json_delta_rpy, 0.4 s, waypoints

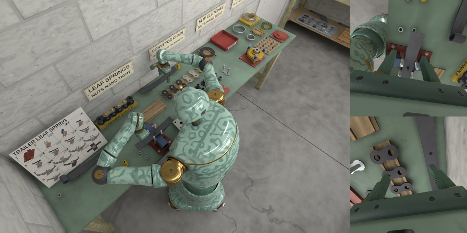R 544 -399 121, -1 0 -100, 93 -36 -1, 90. L 367 121 193, -1 -1 -100, 96 -26 0, 55. Base. Camera -60 472 1268, 27 -46 -85, -86 -51 0

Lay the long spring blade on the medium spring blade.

{"right": {"position": {"x": 43.9, "y": -17.3, "z": -48.3}, "rotation": {"roll": -0.3, "pitch": -0.5, "yaw": 5.2}}, "left": {"position": {"x": 8.1, "y": 121.8, "z": 28.9}, "rotation": {"roll": 0.6, "pitch": -0.2, "yaw": -0.5}}, "base": {"forward": -0.1, "left": 0.0, "turn_left": 0.0}}
